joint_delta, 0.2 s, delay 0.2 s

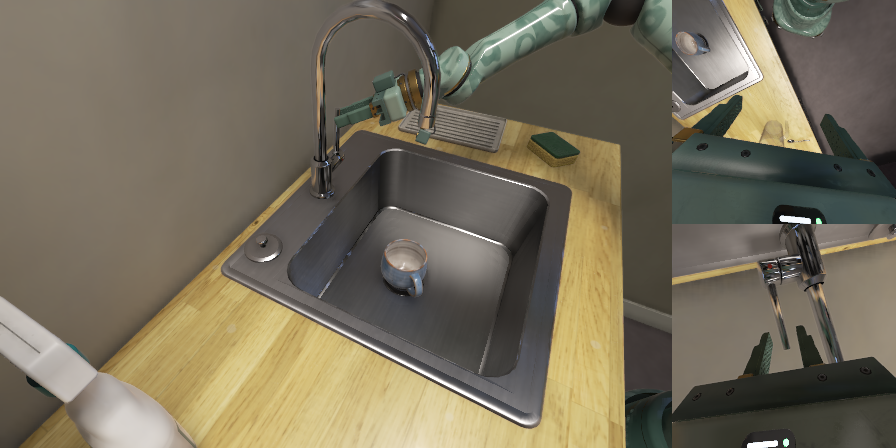R joints 34 113 -49 101 29 -24 108, 478 -698 313, 78 -46 -43, 55 83 11, 34. L joints 151 -8 -99 56 -88 133 -163, 406 -69 539, 0 0 -100, 0 100 0, 110. Torso joints 277. Camera 735 -107 649, -27 -66 -70, -93 38 0

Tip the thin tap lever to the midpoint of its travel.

R464468540459513505471500 L500501501501500500501500
